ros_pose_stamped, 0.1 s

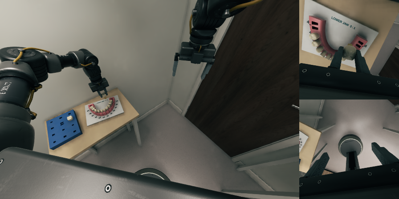R 520 -84 422, 0 0 -100, 0 -100 0, 110. L 581 438 125, -2 0 -100, 72 -70 -1, 30. Base. Camera 126 14 701, 63 11 -77, 18 -98 0
right_pose: {position: {x: 0.5204, y: -0.0841, z: 0.4218}, orientation: {x: 1.000, y: 0.000, z: 0.000, w: 0.001}}
right_gripper: {position: 0.1100}
left_pose: {position: {x: 0.5806, y: 0.4383, z: 0.1248}, orientation: {x: -0.921, y: -0.390, z: 0.008, w: 0.004}}
left_gripper: {position: 0.0298}
base: {forward: 0.0000, left: 0.0000, turn_left: 0.000}

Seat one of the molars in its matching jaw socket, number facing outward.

right_pose: {position: {x: 0.5205, y: -0.0844, z: 0.4220}, orientation: {x: 1.000, y: 0.000, z: 0.000, w: 0.000}}
left_pose: {position: {x: 0.6026, y: 0.4156, z: 0.1132}, orientation: {x: -0.969, y: -0.246, z: 0.007, w: 0.004}}
left_gripper: {position: 0.0274}
base: {forward: -0.0002, left: 0.0000, turn_left: 0.000}
